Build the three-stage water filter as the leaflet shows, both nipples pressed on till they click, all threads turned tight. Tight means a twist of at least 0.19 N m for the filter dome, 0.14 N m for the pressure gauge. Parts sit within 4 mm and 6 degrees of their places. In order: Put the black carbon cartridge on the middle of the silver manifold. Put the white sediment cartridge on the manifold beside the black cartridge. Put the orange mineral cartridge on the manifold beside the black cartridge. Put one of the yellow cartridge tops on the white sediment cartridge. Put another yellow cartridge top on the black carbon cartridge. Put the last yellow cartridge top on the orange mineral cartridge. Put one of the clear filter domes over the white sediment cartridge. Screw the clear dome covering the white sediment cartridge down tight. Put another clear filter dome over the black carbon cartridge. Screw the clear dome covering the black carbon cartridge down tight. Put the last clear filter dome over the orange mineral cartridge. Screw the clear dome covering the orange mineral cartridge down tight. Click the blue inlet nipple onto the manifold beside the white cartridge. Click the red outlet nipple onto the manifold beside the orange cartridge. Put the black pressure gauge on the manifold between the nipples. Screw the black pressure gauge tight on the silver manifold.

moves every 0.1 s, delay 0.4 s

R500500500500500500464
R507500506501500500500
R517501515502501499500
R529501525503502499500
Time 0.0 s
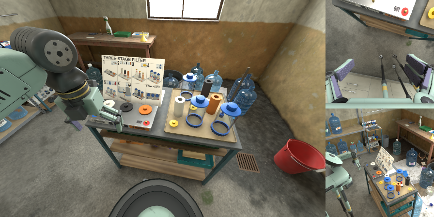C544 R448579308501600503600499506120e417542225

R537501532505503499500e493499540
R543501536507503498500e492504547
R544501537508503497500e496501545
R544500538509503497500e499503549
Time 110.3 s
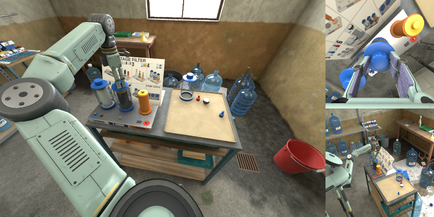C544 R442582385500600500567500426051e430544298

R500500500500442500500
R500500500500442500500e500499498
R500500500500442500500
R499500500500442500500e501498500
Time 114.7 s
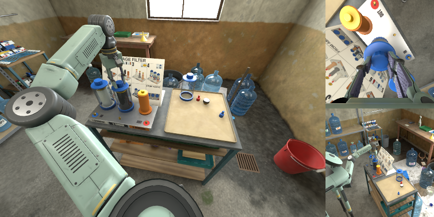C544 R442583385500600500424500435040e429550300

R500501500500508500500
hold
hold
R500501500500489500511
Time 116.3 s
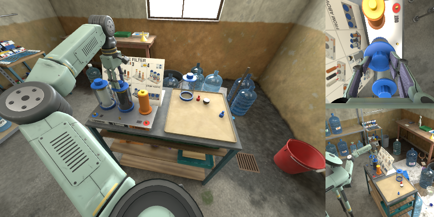C544 R442583385500600500476500403051e429546299

R500500500500444499500
R500500500500445499500
R500500499500443500500
R500500500500444500500
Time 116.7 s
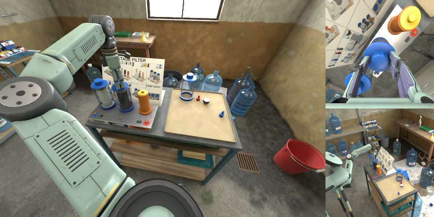C544 R442583385500600500553501415051e430542297

R500499500500444500500e501498500
R500500500500445500500
R500500500500445500500
R500500500500445500500e499502500
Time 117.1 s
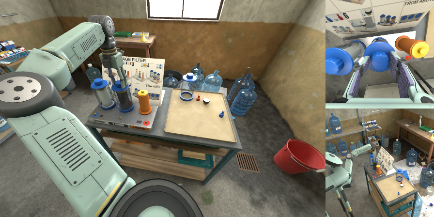C544 R442583385500600500598500478051e431539296

R500499500500445500500
R500501500500444500500
R500500500500444500500e500500499
R500500500501445500500e497505500
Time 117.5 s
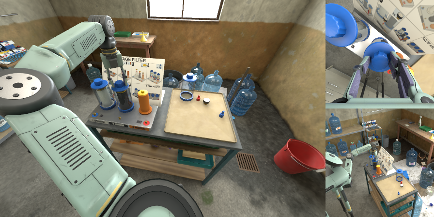C544 R442583385500600500585500553051e432538296

R499501500500446500500
R500500500500455500500
R501499500500469500485e500499500
R500499500500493500500
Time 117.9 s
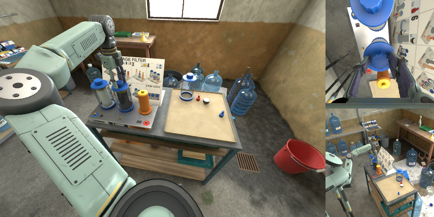C544 R442583385500600500523500597051e432537296

R500501500500516500500
R500501500500537500500
R500501501500549500492
R500501501500554500500
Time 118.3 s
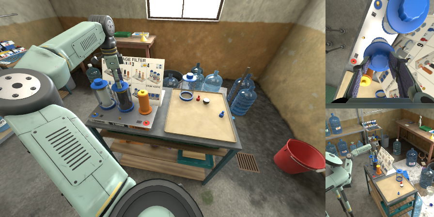C544 R442583385500600500468500595048e432538296

R500501501500555500500
R500501501500555500504
R500501501500555500500
R500501501500555500500
